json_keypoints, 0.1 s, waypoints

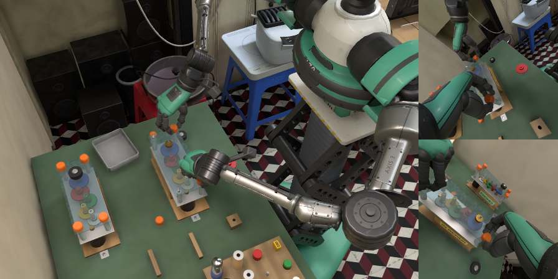R 425 -167 142, 0 0 -100, 99 14 0, 15, tips 15 33 124, 24 63 125, 6 64 125, -10 40 58, -21 40 53. L 423 38 142, -1 1 -100, -1 100 1, 14, tips 10 -32 123, 26 -59 125, 5 -63 125, -9 -40 59, -21 -39 54. Base. Camera 664 626 1085, -26 -58 -77, -91 41 0
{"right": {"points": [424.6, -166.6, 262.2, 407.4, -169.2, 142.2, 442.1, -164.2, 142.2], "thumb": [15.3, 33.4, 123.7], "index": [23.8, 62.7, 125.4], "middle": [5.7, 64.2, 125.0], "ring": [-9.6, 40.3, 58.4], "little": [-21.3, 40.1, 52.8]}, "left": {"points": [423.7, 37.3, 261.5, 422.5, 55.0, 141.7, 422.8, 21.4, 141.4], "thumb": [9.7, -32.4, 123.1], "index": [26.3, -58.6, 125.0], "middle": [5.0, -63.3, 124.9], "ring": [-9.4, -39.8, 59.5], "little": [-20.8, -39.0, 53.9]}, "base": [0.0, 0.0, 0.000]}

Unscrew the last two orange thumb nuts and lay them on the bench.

{"right": {"points": [424.6, -167.6, 262.1, 416.1, -173.7, 142.0, 432.3, -159.9, 142.1], "thumb": [16.6, 47.8, 119.1], "index": [22.1, 52.4, 122.4], "middle": [5.7, 54.2, 121.1], "ring": [-9.7, 41.1, 56.9], "little": [-21.1, 40.9, 52.1]}, "left": {"points": [426.7, 38.9, 259.5, 420.0, 47.9, 139.6, 430.6, 30.4, 139.4], "thumb": [20.2, -45.0, 119.8], "index": [22.3, -54.4, 122.8], "middle": [6.0, -54.5, 121.9], "ring": [-9.5, -39.9, 58.2], "little": [-20.8, -40.0, 51.9]}, "base": [-0.9, -0.2, 0.000]}
